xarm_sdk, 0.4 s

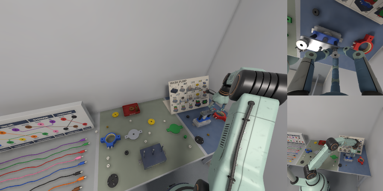R 353 -475 154, -1 1 -100, -19 -98 0, 18, tips 0 -16 146, 16 6 146, -15 10 146. Base. Camera 53 183 700, 73 -24 -64, -32 -95 0
arm.set_servo_cartesian([352.6, -475.2, 154.1, -179.8, 0.7, -11.2])
arm.set_gripper_position(108)
arm.move_thumb(0.0, -16.1, 146.1)
arm.move_index(15.9, 6.4, 145.6)
arm.move_middle(-14.8, 10.2, 145.8)
base.move(0.0, 0.0, 0.0)

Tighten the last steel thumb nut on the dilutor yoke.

arm.set_servo_cartesian([351.5, -476.0, 155.0, -180.0, 0.7, -32.4])
arm.set_gripper_position(18)
arm.move_thumb(0.0, 1.9, 136.6)
arm.move_index(-10.1, 3.3, 132.5)
arm.move_middle(3.3, -6.6, 132.8)
base.move(0.0, -0.1, 0.0)
